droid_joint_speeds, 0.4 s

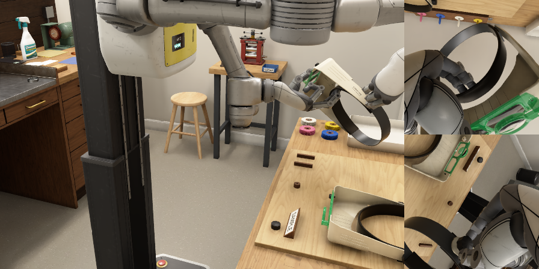R joints 85 31 -72 68 125 -101 156, 629 -4 1155, -35 74 -58, -50 -67 -55, 7, tips 16 34 134, 17 66 136, 7 49 67, -11 46 60. L joints 21 18 -69 114 -66 -96 -61, 504 110 1151, 65 61 46, -73 34 59, 66, tips 12 -9 134, 26 -90 135, 7 -93 135, -11 -47 60. Torso joints 881. Base. Camera 571 -1009 1466, -33 85 -40, 93 36 0

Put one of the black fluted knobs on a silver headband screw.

[-0.13, 0.43, 0.00, 1.20, -1.22, 0.80, -1.04, 1.00, 0.000, 0.000, 0.000, 0.000, 0.000, 0.000, 0.000, 0.000, 0.000, 0.000, 0.000, 0.000, 0.00, 0.00, 0.00, -0.01, 0.00, 0.00, 0.01, 0.50, 0.000, 0.000, 0.000, 0.000, 0.000, 0.000, 0.000, 0.000, 0.000, 0.000, 0.000, 0.000, 0.002, 0.000, 0.000, 0.000]
